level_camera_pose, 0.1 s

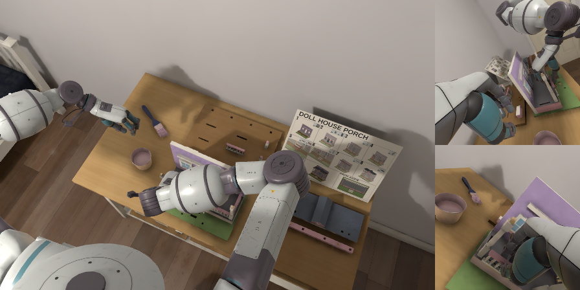R -173 1316 455, 6 100 -2, 39 -1 92, 5, tips 21 46 153, 33 71 154, 9 70 154. L -351 1177 659, 26 97 -3, -96 26 9, 19, tips 21 -38 153, 34 -78 155, 9 -78 155. Base. Camera 1441, 0 89 45, 100 0 0
R457829364506600498539499592005t500500500i500500500m500500500 L412794415526597497404526509019t500500500i500500500m500500500 B500500500

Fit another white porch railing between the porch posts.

R458829366506600498539499592000t501516495i499491497m500492496 L412794415526597497404526509020t500501500
